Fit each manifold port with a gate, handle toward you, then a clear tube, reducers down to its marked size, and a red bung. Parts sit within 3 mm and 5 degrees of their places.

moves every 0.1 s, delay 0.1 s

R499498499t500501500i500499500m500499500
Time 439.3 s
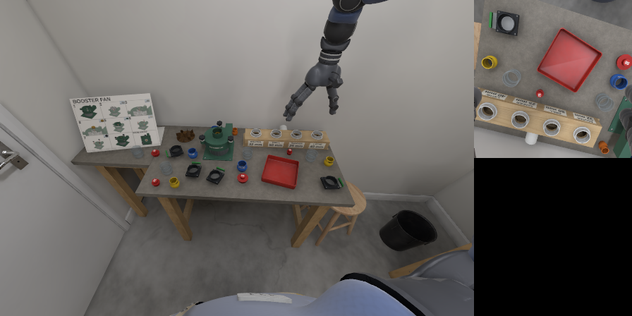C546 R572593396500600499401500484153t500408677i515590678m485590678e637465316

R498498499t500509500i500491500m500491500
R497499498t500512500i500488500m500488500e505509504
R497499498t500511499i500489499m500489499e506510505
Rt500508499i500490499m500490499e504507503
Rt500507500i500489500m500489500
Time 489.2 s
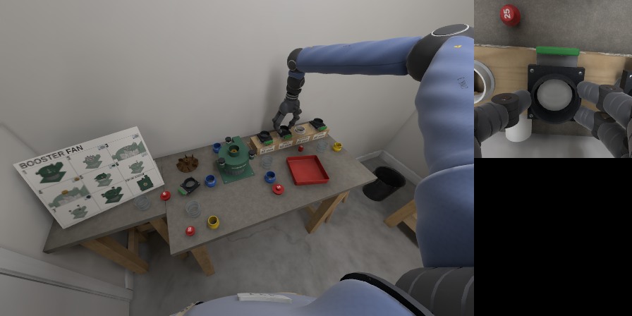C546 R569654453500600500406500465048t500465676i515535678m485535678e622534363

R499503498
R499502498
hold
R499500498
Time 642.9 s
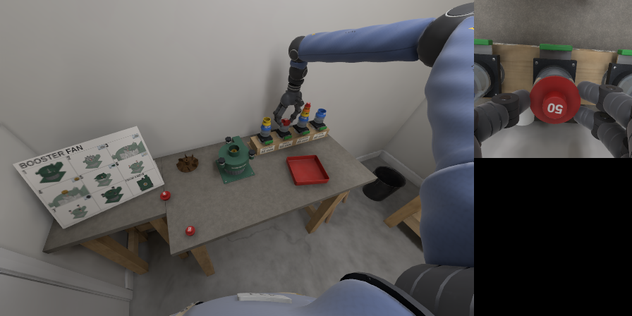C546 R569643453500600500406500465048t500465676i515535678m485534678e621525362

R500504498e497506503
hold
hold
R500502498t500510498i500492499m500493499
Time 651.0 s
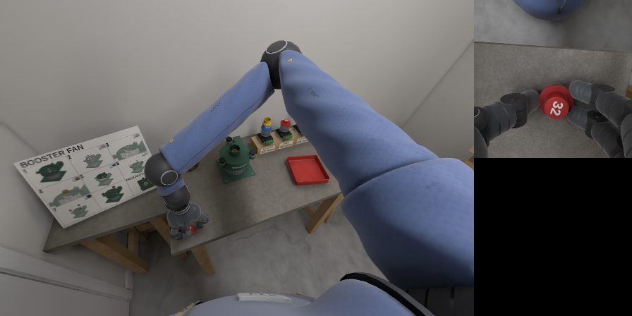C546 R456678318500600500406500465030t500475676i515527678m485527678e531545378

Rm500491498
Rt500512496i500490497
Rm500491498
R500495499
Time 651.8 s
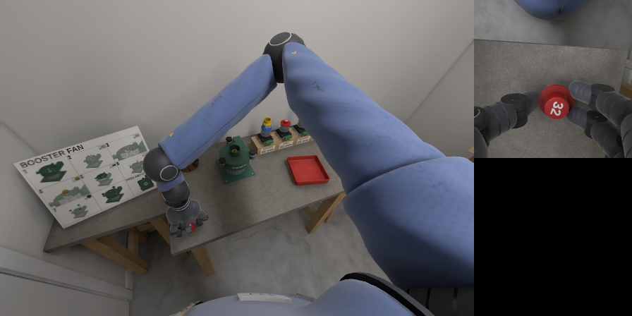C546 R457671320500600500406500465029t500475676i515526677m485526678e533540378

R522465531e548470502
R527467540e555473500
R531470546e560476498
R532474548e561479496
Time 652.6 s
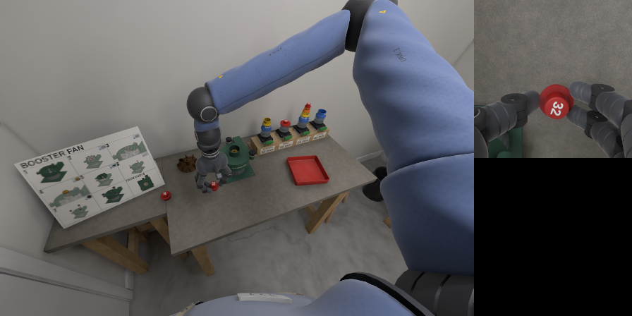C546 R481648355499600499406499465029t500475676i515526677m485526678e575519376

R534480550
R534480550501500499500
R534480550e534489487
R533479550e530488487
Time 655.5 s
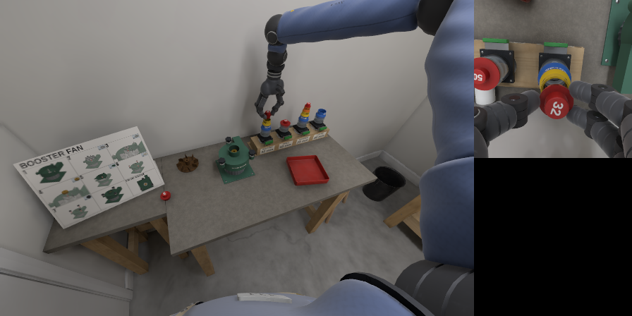C546 R542625443500600500406500465029t500475676i515526677m485526678e609508363

R500504498
R499504498
R499503499
R499503499
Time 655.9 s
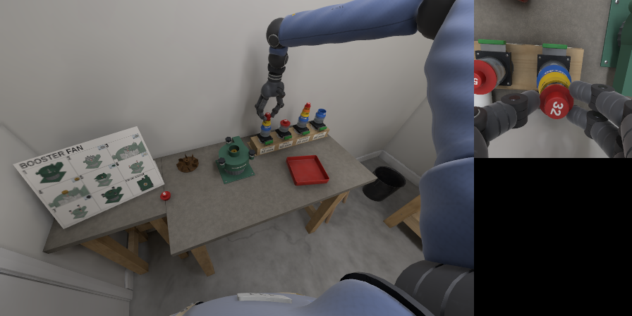C546 R542627443498600499406498465029t500475676i515526677m485526678e611510363

R500503498
R500504498
R499504498
R499504499
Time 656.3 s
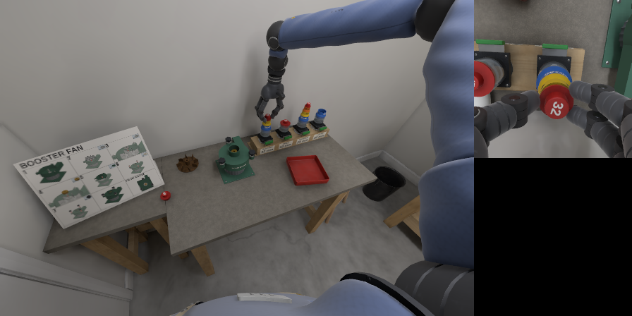C546 R542629443498600499406498465029t500475676i515526677m485526678e611512363

R499504499
R499503498
R500502498
R500502499
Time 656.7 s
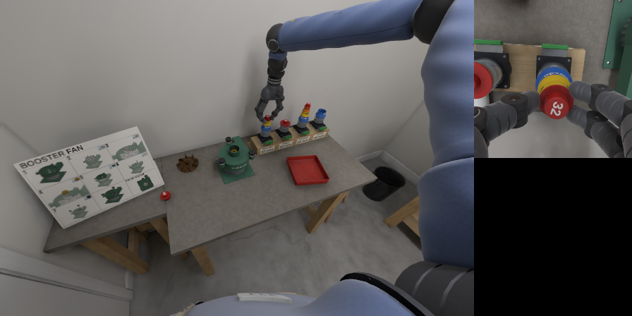C546 R542631443498600499406498465029t500475676i515526677m485526678e611513364

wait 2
Rt500509497i500491498m500493498
R499500498t500504499i500497499m500497499
R499499498t500499500i500501500m500501500
Rt500498500i500502500m500502500
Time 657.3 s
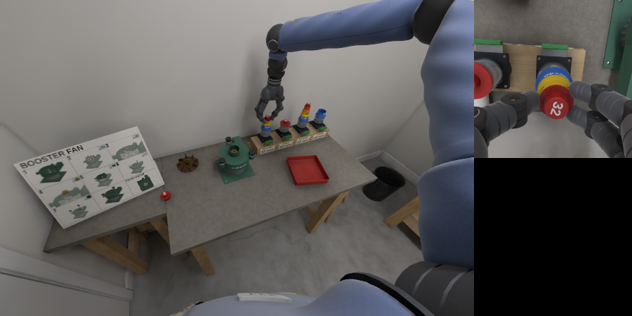C546 R542631443498600499406498465030t500475676i515527677m485526678e611513364

Rt500497500i500503500m500503500
Rt500496500i500504500m500504500
Rt500491500i500509500m500508500
Ri500506500
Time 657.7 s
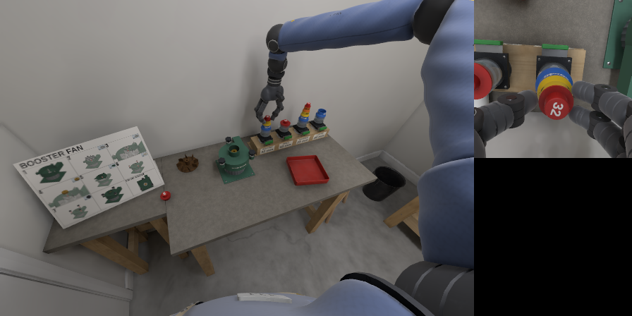C546 R542631443498600499406498465040t500469676i515532678m485532678e611513364

Rt500494500
hold
Rt500498501
R499497499
hold
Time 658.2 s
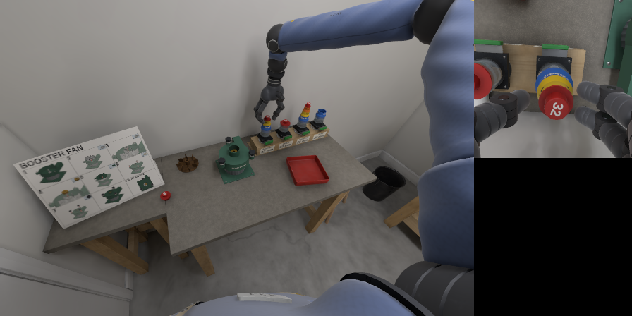C546 R542631443498600499406498465051t500463676i515535678m485536678e611513364

R499498498
hold
hold
R499490499t500494500i500507501m500506501
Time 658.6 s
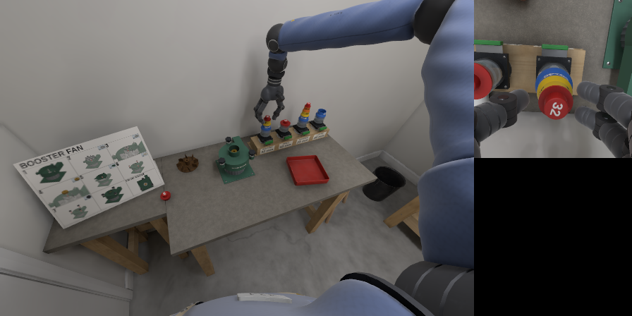C546 R542631443498600499406498465051t500462677i515535678m485536678e611513363

R499481498e497491498
R496473497m500505500
R492471493
R481477486
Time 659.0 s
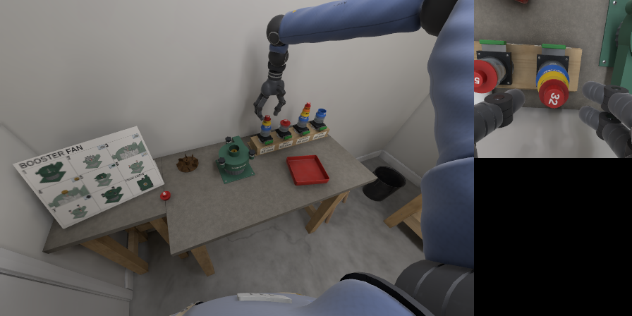C546 R541623442498600499406498465063t500457677i515542678m485542678e611509362

R469485479m500501500
R457491471e485495505
R450495466e482496506
R446499462e480499508
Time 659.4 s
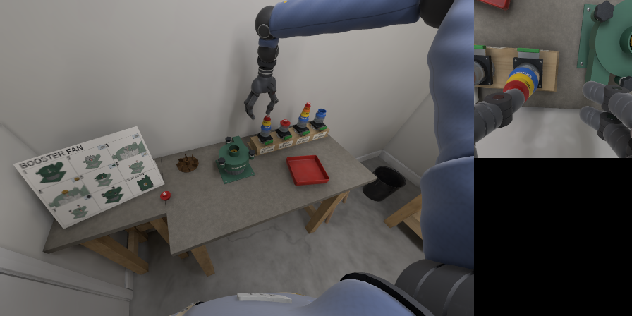C546 R527618433498600499406498465063t500456677i515542678m485542678e608505362

R445502461e477502509
R445503462e474503510
R445503462e471504511
R445503462e469503511
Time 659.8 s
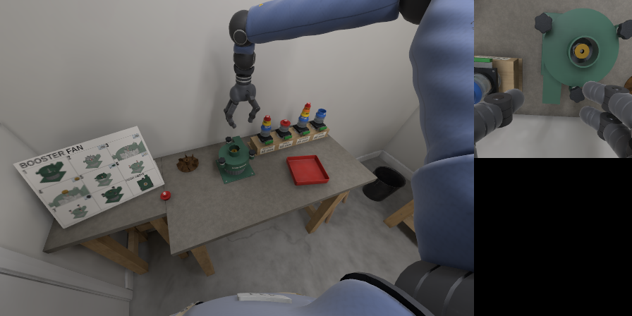C546 R504619418499600500406499465064t500456677i515542678m485542678e598504365

R445504461e466505511
R444505461e463505510
R445504461500500500500
R445503461e456498506
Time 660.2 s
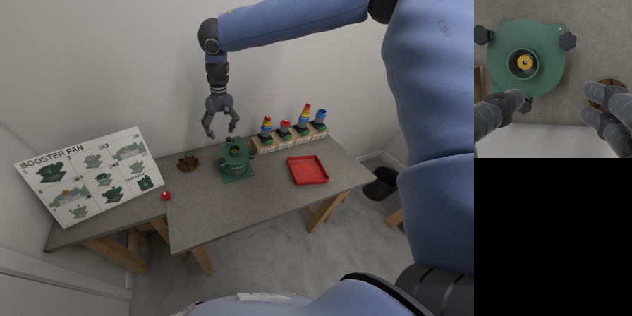C546 R479622400499600500406499465064t500456677i515542678m485542678e579504370

R445504461e451489502
R445504461e450491501
R445504461e451500502
R446508462e451509503
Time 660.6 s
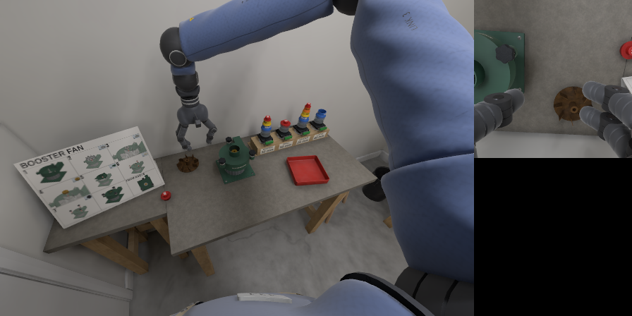C546 R459624386500600500406500465064t500456677i515542678m485542678e563500371

R447512463e450513502
R448518464500499500500
R451524465
R457532469
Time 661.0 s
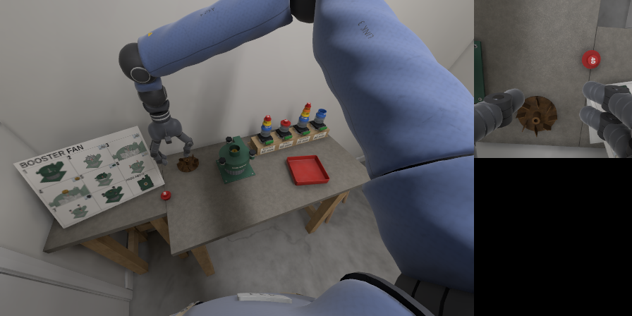C546 R437630371500600500406500465064t500456677i515542678m485542678e541504371

R464537475e460528501
R474541481e469530502
R481541486e475531502
R487540490e483531503
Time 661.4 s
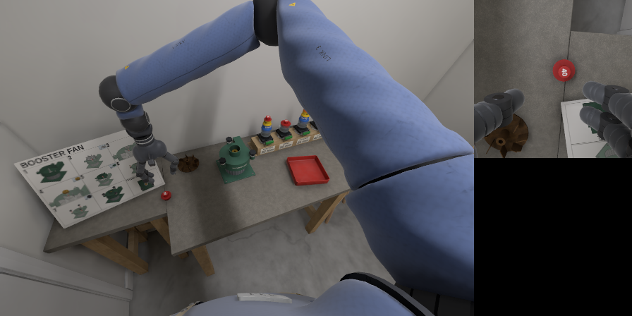C546 R423647362501600500406500465064t500456677i515542678m485542678e523515371

R492536493e488528503
R496532496e492525503
R497528497e493522502
R498523498e496519502
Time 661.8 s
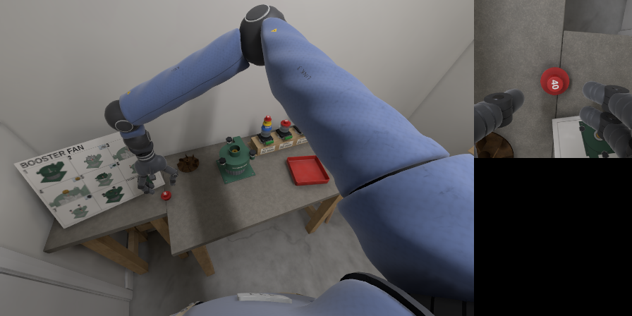C546 R420662359500600500407500464064t500456677i515542678m485542678e517526372

R499518499e496514501
R500510499
hold
hold
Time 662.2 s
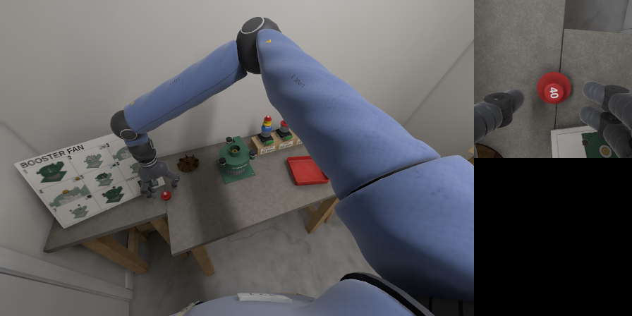C546 R420669359500600500407500464064t500456677i515542678m485542678e515532372

hold
R500502499
R500506499
R500510499
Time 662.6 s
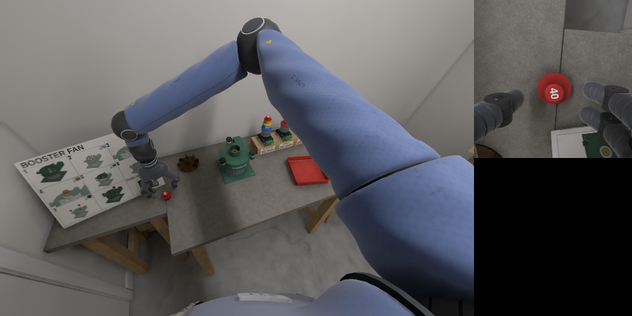C546 R420669359500600500407500464064t500456677i515542678m485542678e515532373

R500512499
R500514498
R500514498t500504500i500495500m500496500
R500511499t500505500m500495500
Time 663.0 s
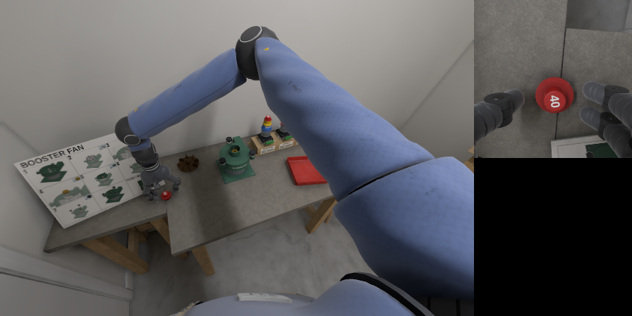C546 R420675359500600500407500464064t500456677i515542678m485542678e514536373

R500507500t500505500i500494500m500495500
R500503499500501500500t500505500i500495500m500495500
Rt500503499i500497499m500498499
Rt500507498i500494498m500495499
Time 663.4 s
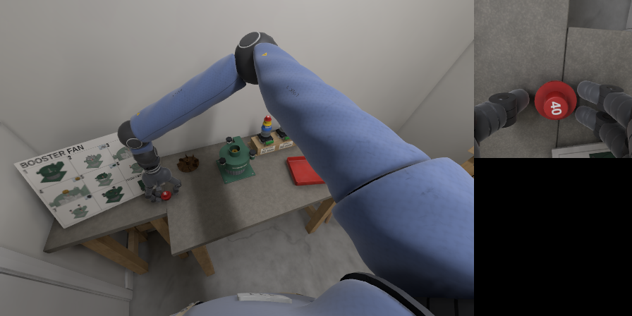C546 R420678359500600500406500465052t500462677i515536679m485537678e514539373

Rt500502500i500498500m500499500
Rt500505500i500496500m500496500
Rt500505501i500495501m500495501
Rt500503500i500499500m500497500
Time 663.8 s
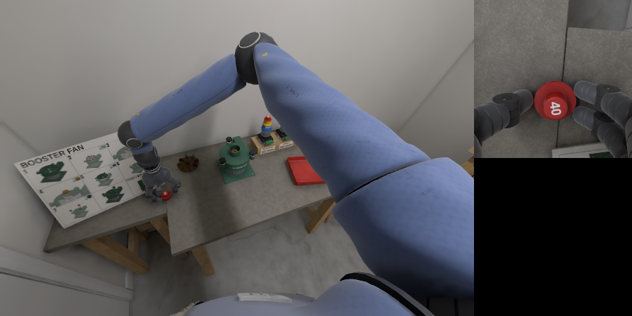C546 R420678359500600500406500465043t500467676i515532678m485533678e514539373

Rt500504499i500496499m500497499
Rt500509497i500492498m500494498
Rt500512496i500489497m500492498
hold
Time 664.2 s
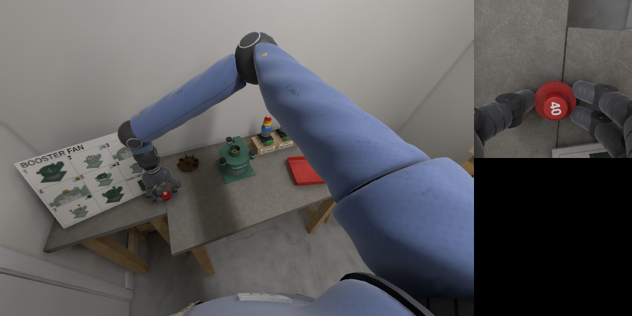C546 R420678359500600500406500465039t500470676i515530678m485531677e514539373

R499499499t500512497i500488497m500491498
hold
hold
Ri500489497
Rt500508498i500492498m500495499
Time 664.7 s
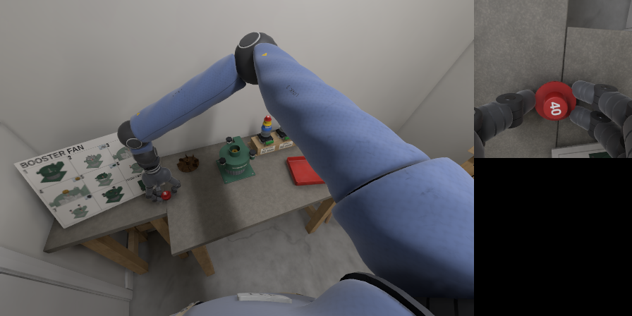C546 R420678359500600500406500465038t500470676i515530678m485530677e514539373

R500499499
hold
R500500500
hold
R500499499
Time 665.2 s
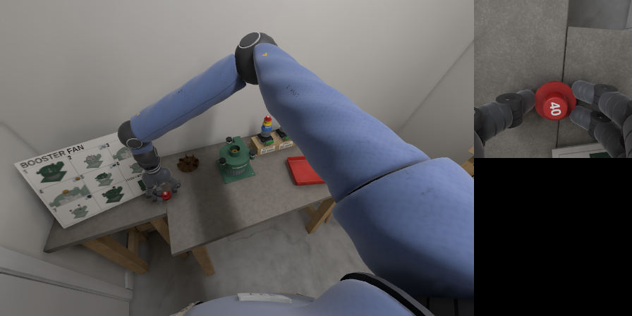C546 R420678359500600500406500465038t500470676i515530678m485530677e514539373

Rt500510497i500491498m500494499
R500495499
R500487499
R502476500e503484499
R505466502e508475499
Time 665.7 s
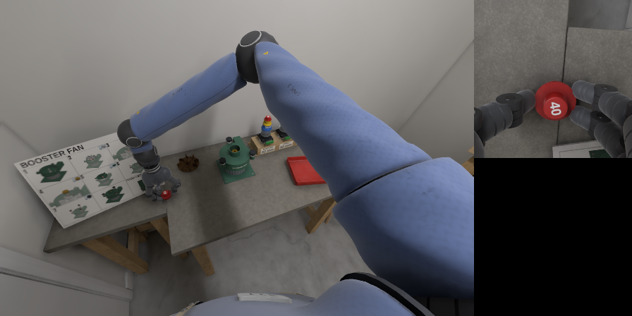C546 R420675359500600500406500465038t500470676i515530678m485530678e515535373

R512458506
R523453512t500511497m500493498
R534454518t500512496i500489497m500492498
R543459524t500513496m500491498e546469503
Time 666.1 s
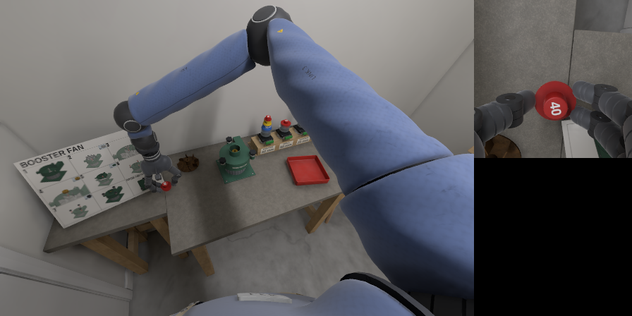C546 R426659362499600500406500465038t500470676i515530678m485530678e523525374

R548467527e550472502
R551473529
R554479530
R555482531500500499500e553487499
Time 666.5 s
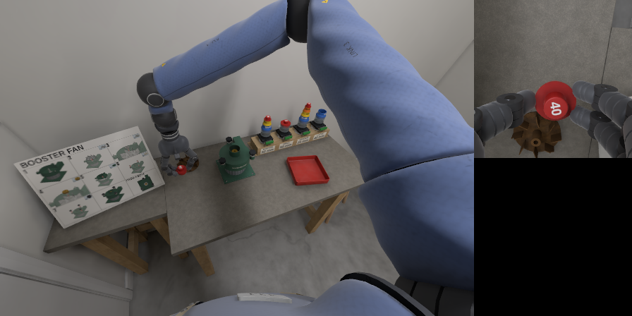C546 R445645373499600500406499465037t500470676i515530678m485530678e544514375

R555485530t500510497i500490497m500493498e552489497
R555486531t500509498i500491498m500494499e550490495
R555486531t500508498i500492498m500495499e549491493
R555486530e548492491
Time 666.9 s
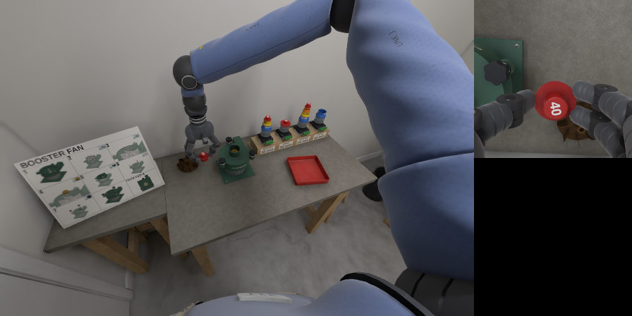C546 R469639386499600500406499465038t500470676i515530678m485530678e567508373

R555486530e546493490
R556486530t500509498m500494499e544494489
R555485531t500510498i500491498e542495488
R555486531t500511497m500493499e539496487
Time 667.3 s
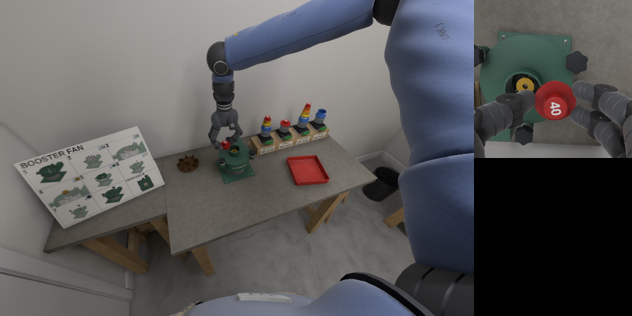C546 R492633400499600499406499465038t500470676i515530678m485530678e588504369

R555486531t500512496i500489497m500492498e536496487
R555485530t500513496e534496486
R555486530501500499500e531498487
R555486530t500511497e528498487
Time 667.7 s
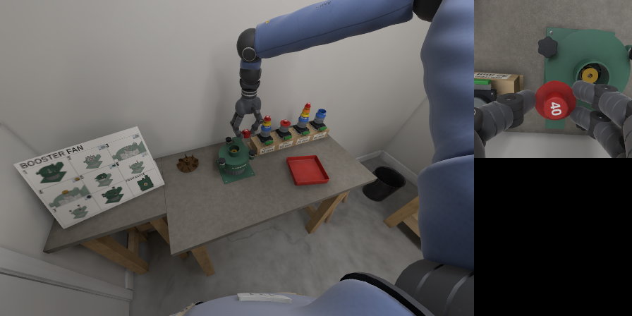C546 R516628413499600499406499465037t500470676i515530678m485530678e605502362

R555485531t500512496m500491498e524497488
R555486530e521498489
R555485530e519499490
R555486530e516501492
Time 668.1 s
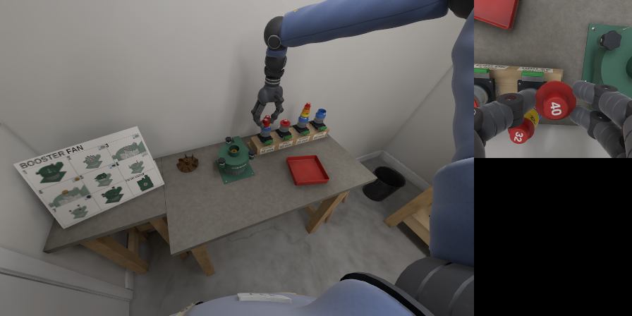C546 R539622426499600499406499465037t500470676i515530678m485530678e616500356

R555485530e513500493
R555485530e509500495
R555485530e506501497
R554486530e502502500
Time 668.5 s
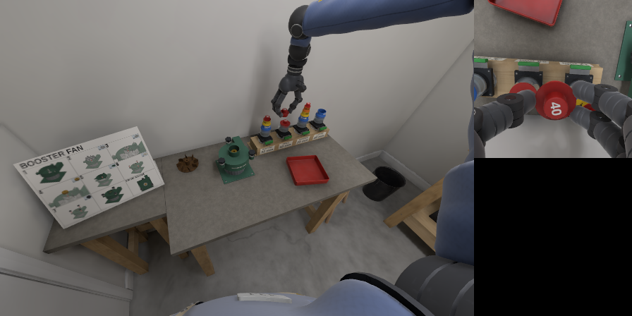C546 R563617440499600499406499465037t500470676i515530678m485530678e623499352

R554486531e498502502
R555486531e494503505
R555487530e491505508
R554490529e487508511
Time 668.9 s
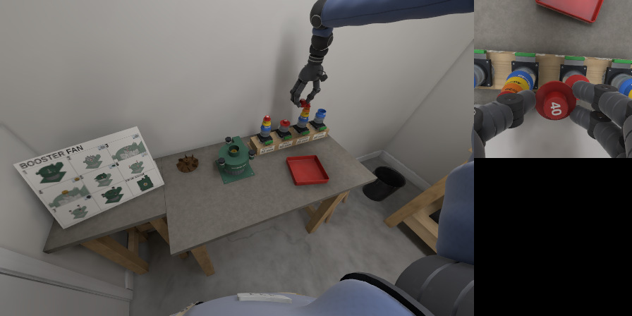C546 R587612453499600499406498465037t500470676i515530678m485530678e624499351

R551495528
R548502527
R543509524
R537516520e484535522
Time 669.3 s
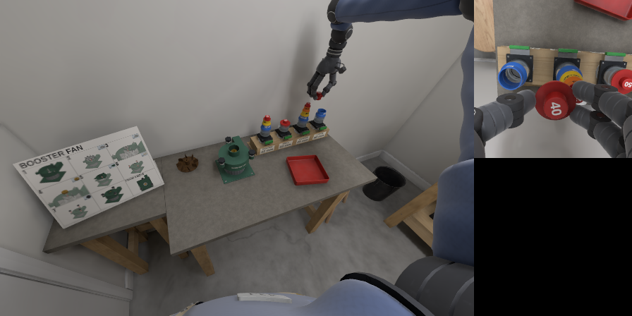C546 R609610465499600499406498465037t500470676i515530678m485530678e619503356

R529522515
R521527511
R512527507
R505526503
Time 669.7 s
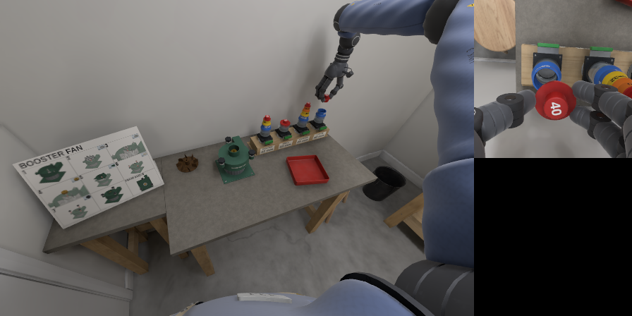C546 R624620473499600499406499465037t500470676i515530678m485530678e614516363

R502522500t500510497i500490497m500493498e497528509
R501518499t500508498i500492498m500495498e497526508
R500513498e496520507
hold
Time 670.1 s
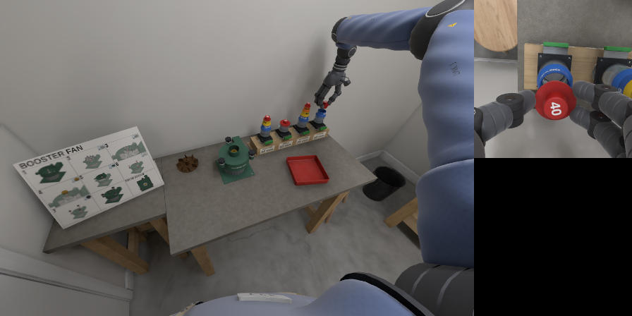C546 R625630474500600500406500465038t500470676i515530678m485530678e615523364

hold
hold
hold
hold
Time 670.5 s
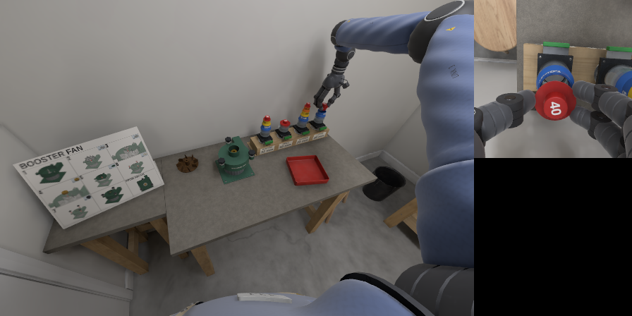C546 R625631474500600500406500465038t500470676i515530678m485530677e616524364

hold
R499498497
hold
hold
R499498497
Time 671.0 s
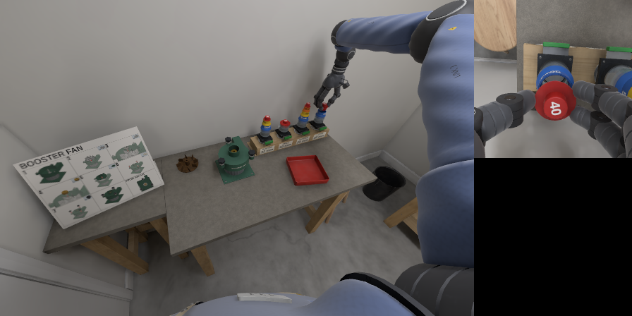C546 R625631474500600500406500465038t500470676i515530678m485530677e616524364

hold
hold
R499500497
R499502496
R499503496
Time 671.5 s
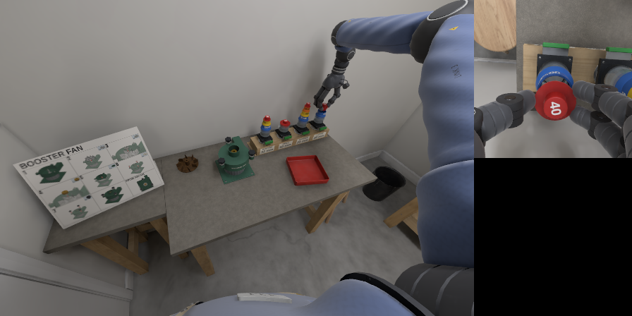C546 R625631474500600500406500465038t500470676i515530678m485530677e617524364

R499503497
R499503498
R499503498
R498503498
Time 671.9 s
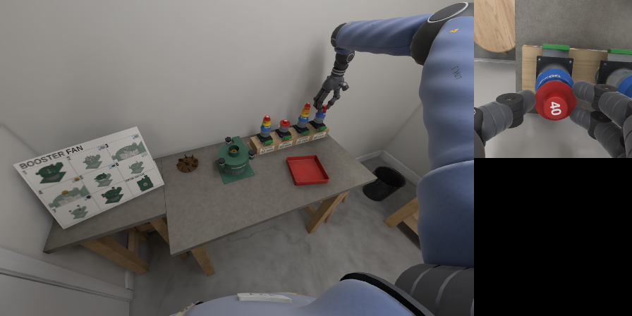C546 R625634473500600500406500465038t500470676i515530678m485530677e617525363

R499503498
R499504498
R499504498
R499504498
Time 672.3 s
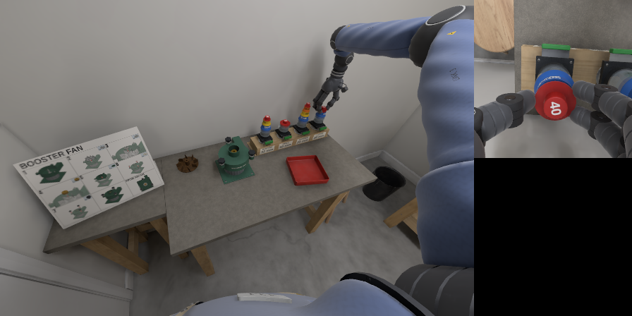C546 R625636474500600500406500465038t500470676i515530678m485530677e618526364

R499503497
R499503497
R500502498
Rt500509497i500491498m500495499
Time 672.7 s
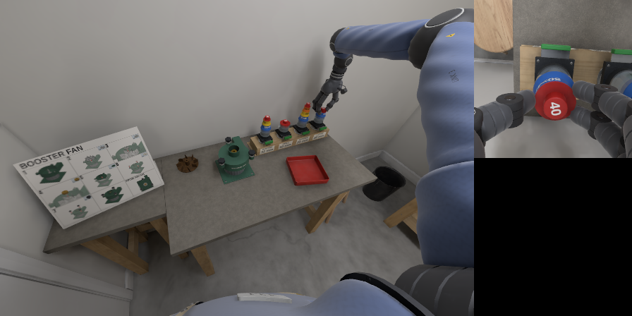C546 R625638474500600500406500465038t500470676i515530678m485530677e618527364

R499501498t500511497i500490498m500494499
Rt500512496i500489497m500492499
hold
Rt500509497i500491498m500494499
R499500498t500503499i500497499m500498499
R499499498t500499500i500501500m500501500
R500498498t500498500i500502500m500503500
Rt500497500i500503500m500504500
Rt500496500i500504500m500504500
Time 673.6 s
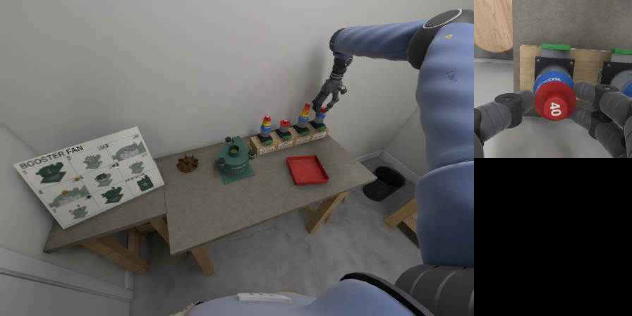C546 R625638474500600500406500465041t500468676i515532678m485532678e618527364

Rt500491500i500509500m500508500
R498497497i500507500m500506500
hold
hold
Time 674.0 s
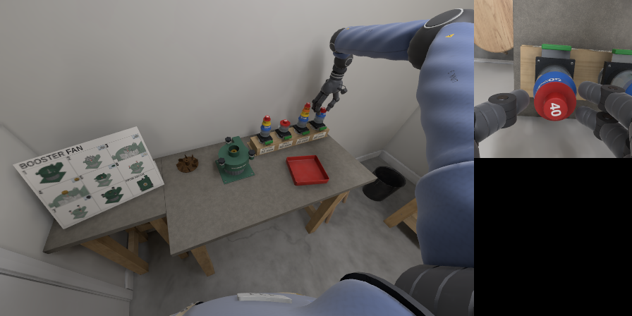C546 R625638473500600500406500465055t500461676i515538678m485538678e618527364

R500494498t500495501i500505501m500505501
R499488498t500487501i500513501m500513501
R499482498t500485500i500515500m500515500
R499478497t500489500
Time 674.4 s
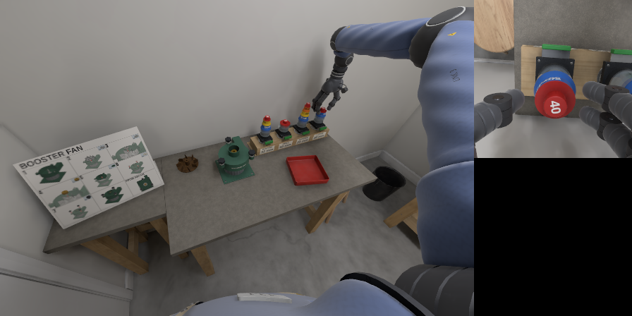C546 R625635473500600500406500465074t500451677i515547679m485547679e618525363

R501477494
R502478489t500498500
R505482481
R509485474
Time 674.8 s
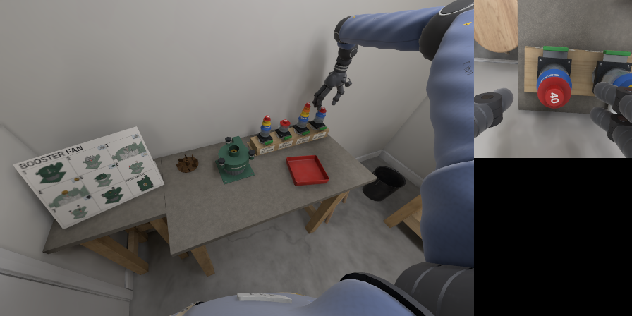C546 R626626471500600500406500465089t500444677i515555678m485555678e623519359

R511488468e527488480
R511490467e527490479
R511491468
R510493469
